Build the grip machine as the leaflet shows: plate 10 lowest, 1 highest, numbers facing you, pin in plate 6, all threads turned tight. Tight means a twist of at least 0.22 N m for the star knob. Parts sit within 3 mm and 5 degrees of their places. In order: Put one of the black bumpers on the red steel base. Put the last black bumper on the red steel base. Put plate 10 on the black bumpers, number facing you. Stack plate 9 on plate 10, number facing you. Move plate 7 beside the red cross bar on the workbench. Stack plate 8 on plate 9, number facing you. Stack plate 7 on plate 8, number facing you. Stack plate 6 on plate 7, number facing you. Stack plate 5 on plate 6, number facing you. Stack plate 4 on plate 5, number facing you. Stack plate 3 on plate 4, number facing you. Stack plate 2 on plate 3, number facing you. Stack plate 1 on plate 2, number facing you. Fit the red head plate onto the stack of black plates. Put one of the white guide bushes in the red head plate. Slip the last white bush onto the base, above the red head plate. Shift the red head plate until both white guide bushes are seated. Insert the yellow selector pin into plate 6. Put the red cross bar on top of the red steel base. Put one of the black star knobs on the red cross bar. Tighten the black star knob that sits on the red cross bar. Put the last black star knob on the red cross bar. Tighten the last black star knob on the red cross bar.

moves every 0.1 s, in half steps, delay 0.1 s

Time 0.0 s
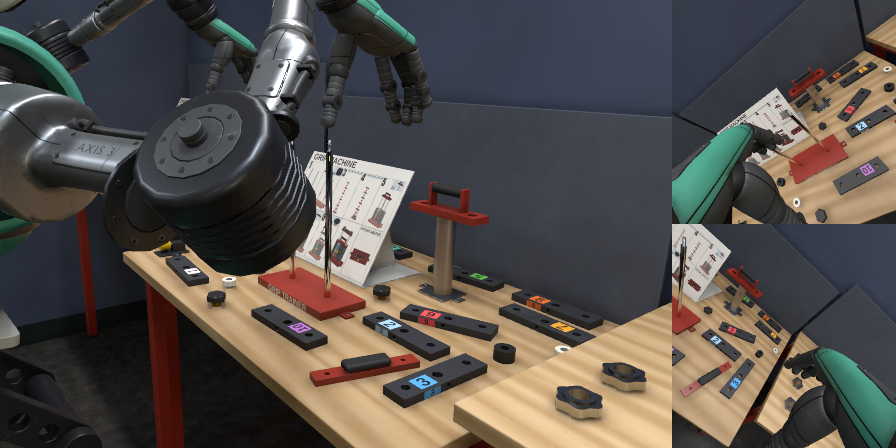C515 R508513424500600500576500565096t515488623i521606624m504606625r487607622l472604602e483520344 L457512508500600501424500435096t515512623i521394624m504394625r487393622l472396602e367493532

hold
L492504506
L481510515
L462518530
R498498500 L440526545
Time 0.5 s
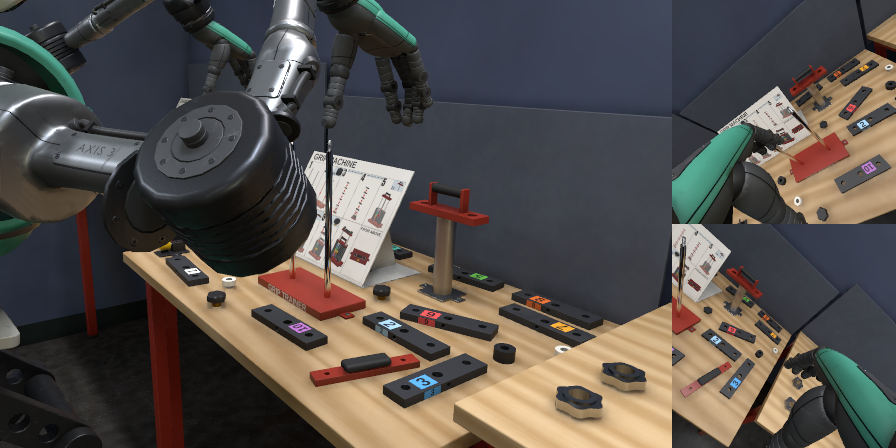C515 R509513424500600500576500565096t515488623i521606624m504606625r487607622l472604602e483520343 L453514511500600501424500435096t515512623i521394624m504394625r487393622l472396602e363496533

L425534558
L419538562
L419538562e396532506
L425536558e400528495
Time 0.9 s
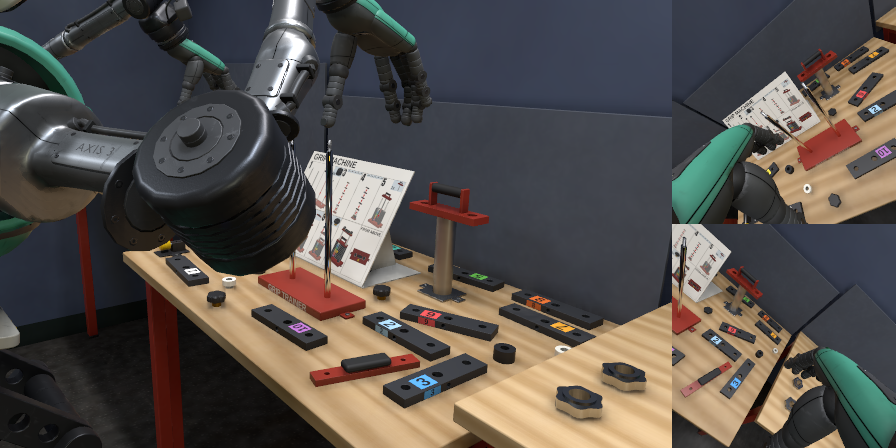C515 R508513424500600500576500565096t515488623i521606624m504606625r487607622l472604602e483519343 L437521524500600501424501435096t515512623i521394624m504394625r487393622l472396602e343503537

L438530547
L456522534
L475512519
L490504507
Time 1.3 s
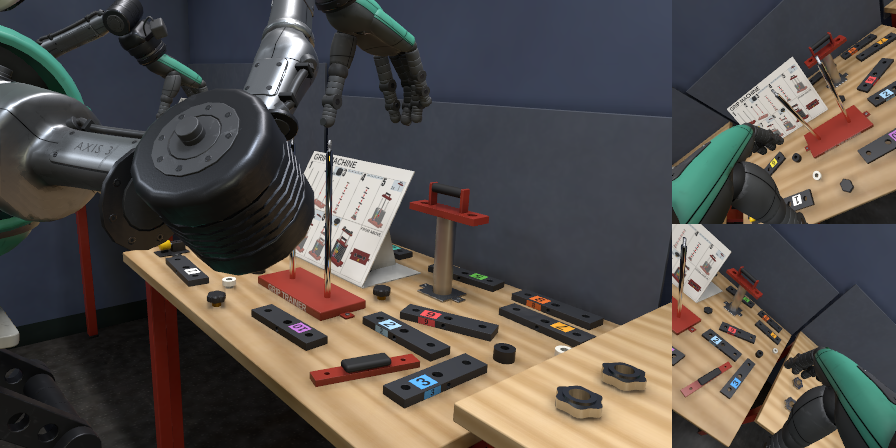C515 R508513424500600500576500565096t515488623i521606624m504606625r487607622l472604602e483519343 L427527532500600501424500435096t515512623i521394624m504394625r487393622l472396602e330507535

hold
hold
hold
B502501499
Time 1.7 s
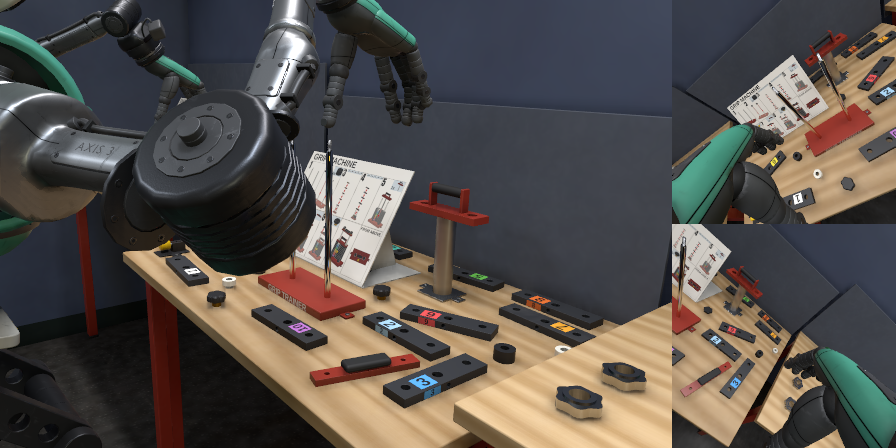C515 R508513424500600500576500565096t515488623i521606624m504606625r487607622l472604602e483519343 L427527532500600501424500435096t515512623i521394624m504394625r487393622l472396602e330507535

B508505498
B515510495
L502504508 B522514493
B529518491
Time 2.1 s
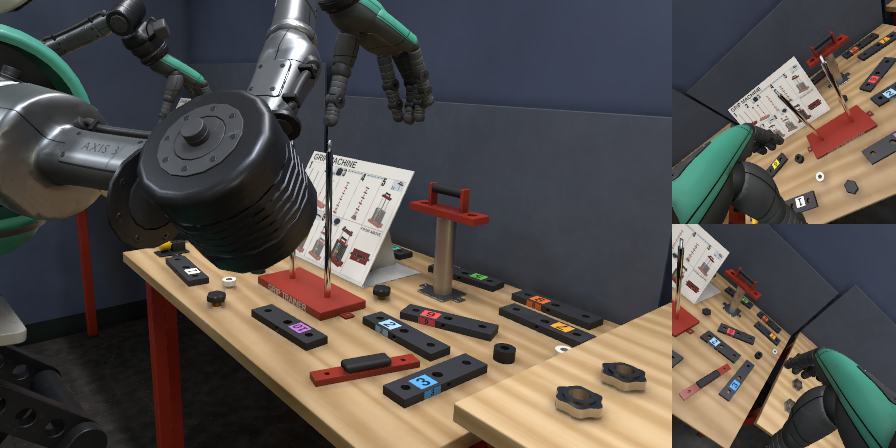C515 R510513428500600500577500564096t515488623i521606624m504606625r487607622l472604602e484519348 L430526537500600501423501436096t515512623i521394624m504394625r487393622l472396602e333507542

B534522490
B538524488
B540525488
B540525487
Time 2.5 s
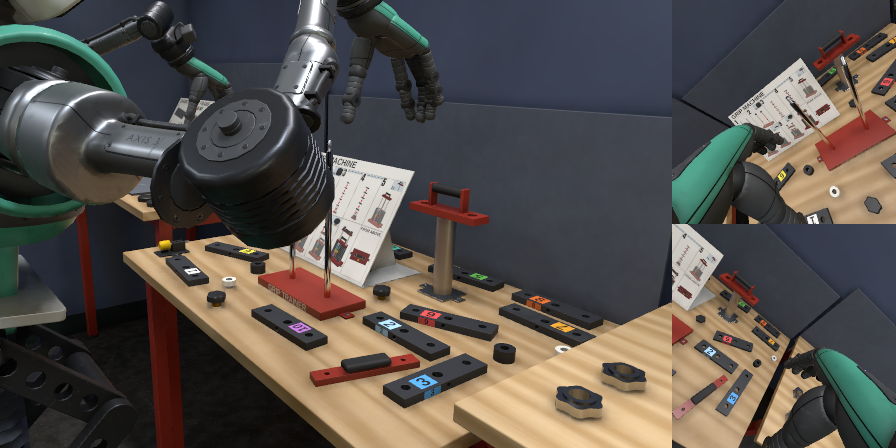C515 R516513441500600500579500562096t515488623i521606624m504606625r487607622l472604602e487519362 L440527553500600501421500439096t515512623i521394624m504394625r487393622l472396602e343507561

B539525488
B537523489
B532520490
B526516492
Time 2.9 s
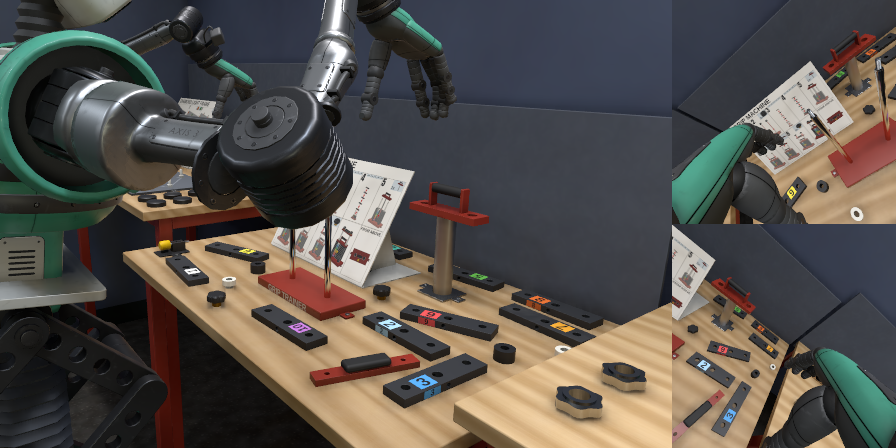C515 R523513455500600499581500559096t515488623i521606624m504606625r487607622l472604602e491519376 L450527569500600500419500441096t515512623i521394624m504394625r487393622l472396602e353507579

B520513494
B512508496
hold
hold
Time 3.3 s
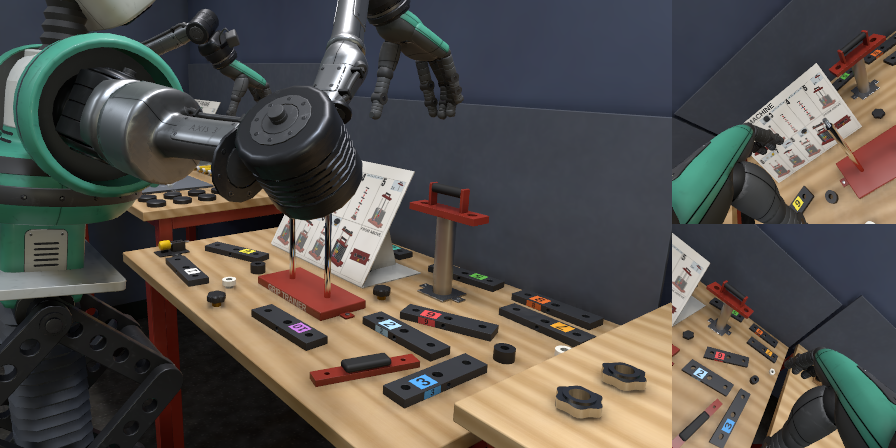C515 R525513459500600499581500558096t515488623i521606624m504606625r487607622l472604602e492519381 L454527575500600500418500442096t515512623i521394624m504394625r487393622l472396602e357507586

hold
hold
hold
hold
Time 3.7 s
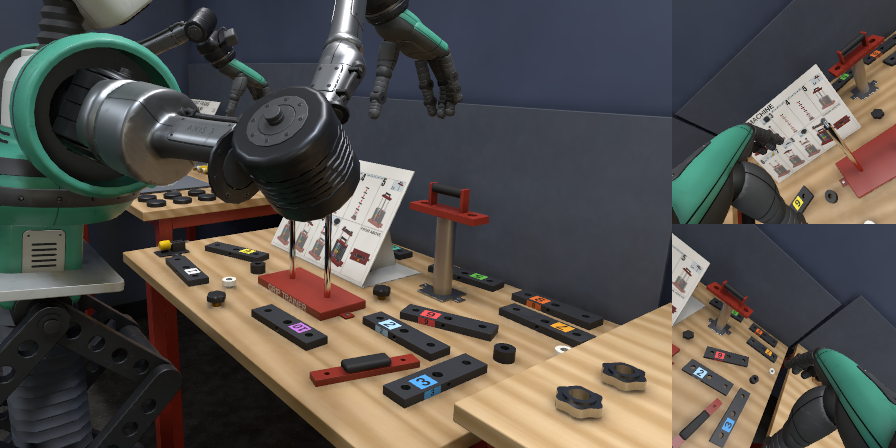C515 R525513458500600500581500558096t515488623i521606624m504606625r487607622l472604602e492519381 L453527574500600501418500442096t515512623i521394624m504394625r487393622l472396602e357507585

hold
hold
hold
hold
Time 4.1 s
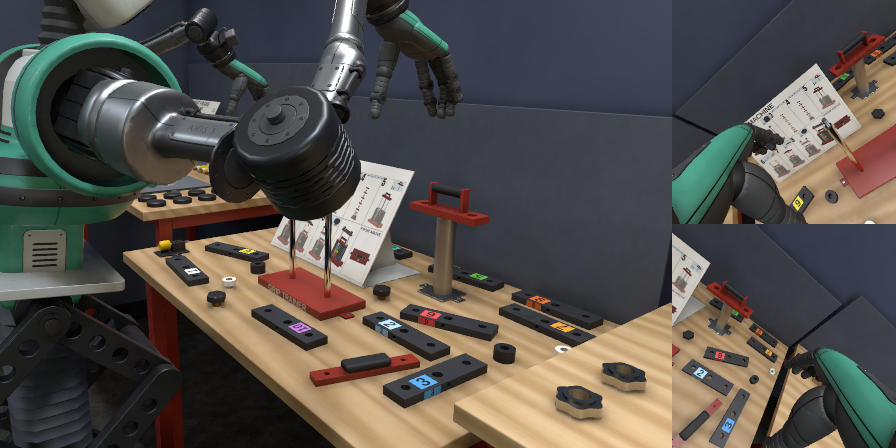C515 R525513458500600500581500558096t515488623i521606624m504606625r487607622l472604602e492519381 L453527574500600501418500442096t515512623i521394624m504394625r487393622l472396602e357507585

hold
Rm500497500
Ri498500500m500480498r500487501l500497502
Ri496500500m501453483r500460494l502476507
Ri495500500m502445459r502440468l506444494
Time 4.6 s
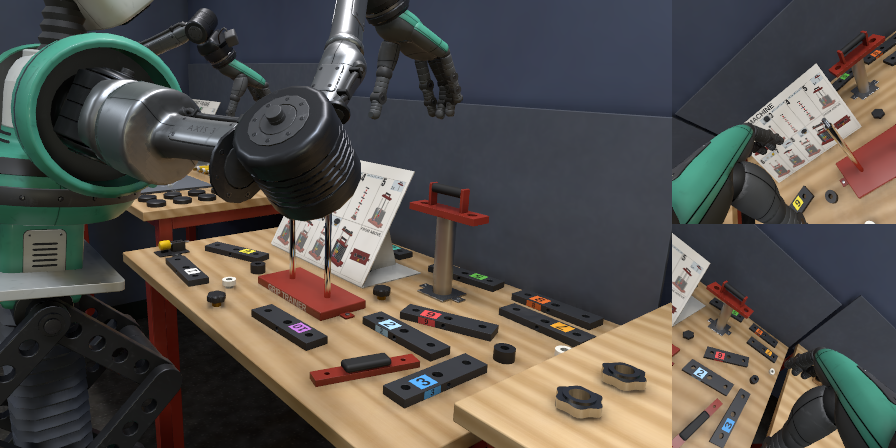C515 R525513458500600500581500558095t515488623i520606624m504591624r487597623l472602604e492519381 L453527574500600501418500442096t515512623i521394624m504394625r487393622l472396602e357507585

Rm502463455r503451451l507440464
Ri498500500m501487469r502478455l504465454
Rr501496477l501493469
Rl500503489
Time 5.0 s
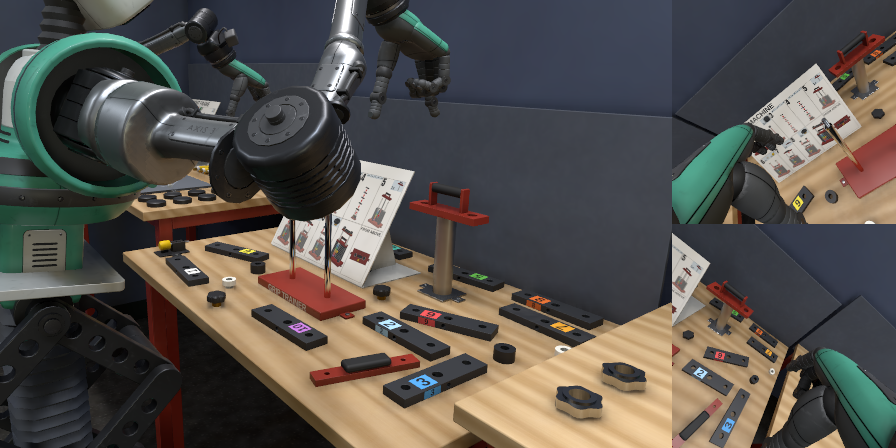C515 R525513458500600500581500558071t515488623i516605624m506544576r490540571l478537568e492519381 L453527574500600501418500442096t515512623i521394624m504394625r487393622l472396602e357507585

Rt500501500i500499500r500500497l501501495
R506512502502502502500t500506502i500493502
R514530501504508502500t500511501i500488501
R528558504508514504500t500515501i500485501
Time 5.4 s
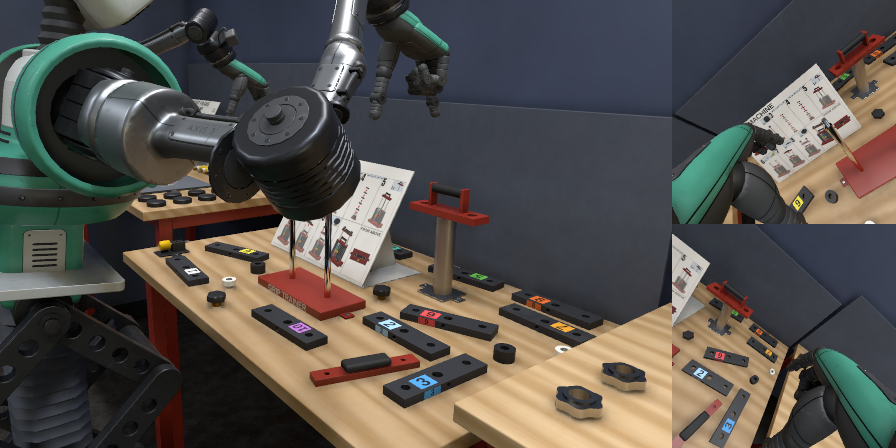C515 R526515459499600501582500557066t515491624i515601625m506544575r490540566l479539560e491519379 L453527574500600501418500442096t515512623i521394624m504394625r487393622l472396602e357507585

R542584506510520505500i500489500
R552606507514526507500t500510500i500489500
R559616509516528507500t500504500i500496500
R559620511518528507500t500504500i500496500
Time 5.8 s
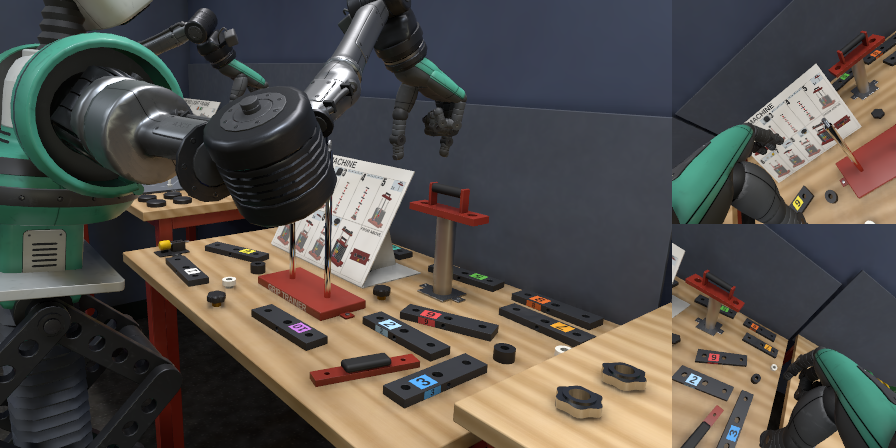C515 R535533460495599509590500544042t515507625i515584626m506544575r490540566l479539560e484518372 L453527574500600501418500442096t515512623i521394624m504394625r487393622l472396602e357507585

R559620511518528505500t500503500
R559620509518530505500t500503500
R559620509518530503500t500503500
R557622509518530503500i500496500
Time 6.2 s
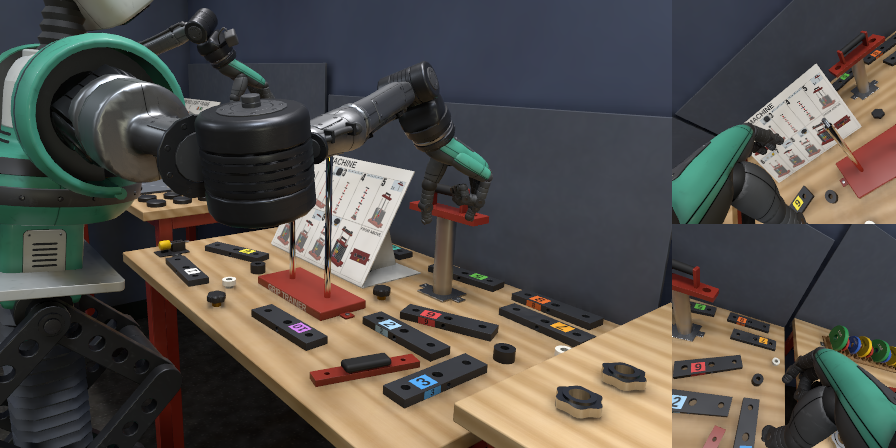C515 R547558463493597523597501524038t515510625i515582626m506544575r490540566l479539560e484523372 L453527574500600501418500442096t515512623i521394624m504394625r487393622l472396602e357507585

R555622509518530501500t500499500i499500500
R557622509520530501500t500502500i500498500
R557622511520530499500t500501500i500501500
R553620511518528499500
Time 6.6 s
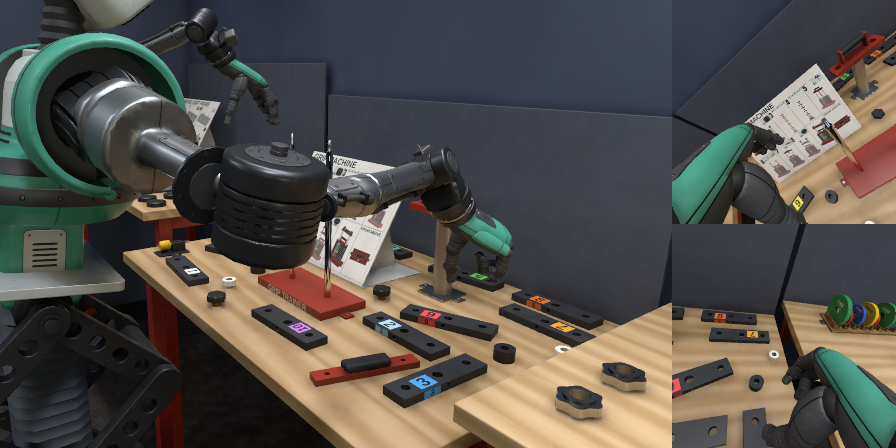C515 R559583466498593537600501504035t515512625i515580626m506544575r490540566l479539560e486535378 L453527574500600501418500442096t515512623i521394624m504394625r487393622l472396602e357507585

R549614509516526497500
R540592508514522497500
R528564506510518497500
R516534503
